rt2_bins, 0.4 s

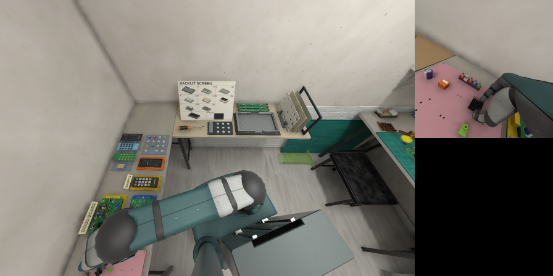R 19 673 830, -27 9 -96, 34 94 0, 13, tips 15 27 124, 15 66 126, 6 43 68. Base. Camera 6 151 1684, 51 -18 -84, -32 -95 0

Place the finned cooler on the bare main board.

0 128 128 143 128 128 128 255 128 128 128 128 128 128 128 128 128 128 128 128
